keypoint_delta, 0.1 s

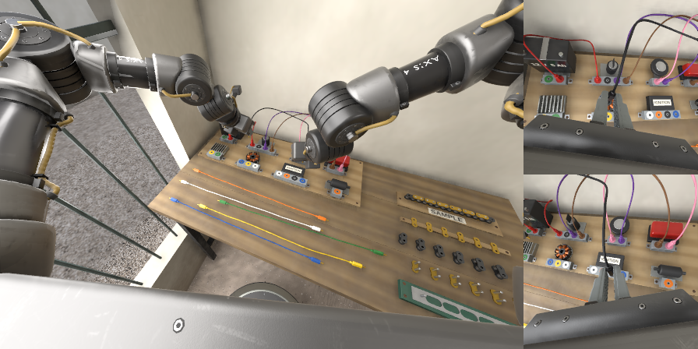R 139 407 401, 1 80 60, 100 0 -2, 11. L -52 408 536, 34 80 49, 83 0 -56, 11. Base. Camera 577, 0 78 63, 100 0 0

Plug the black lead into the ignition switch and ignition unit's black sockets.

R498553498509479526487479526 L511554531505477528524477516 B500500500
